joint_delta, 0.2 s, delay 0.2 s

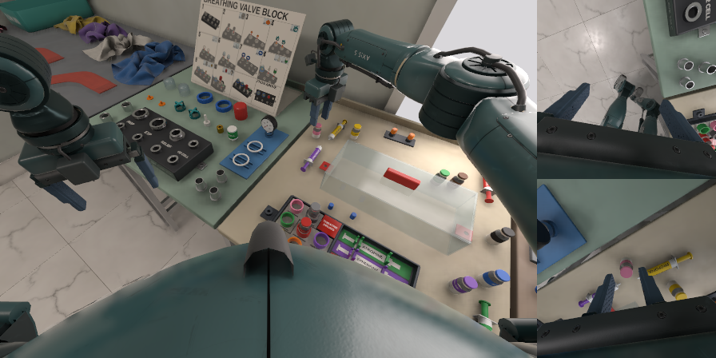R joints 88 9 -96 34 -87 85 -13, 638 -149 924, 0 -2 -100, 62 -78 2, 38. L joints 100 72 -92 133 97 -94 85, 325 269 998, -1 1 -100, 41 -91 -1, 110. Torso joints 394. Base. Head 0 52. Camera 104 0 1315, 62 0 -79, 0 -100 0

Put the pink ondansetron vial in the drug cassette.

R466487494474492467488496 B500500500 E500499
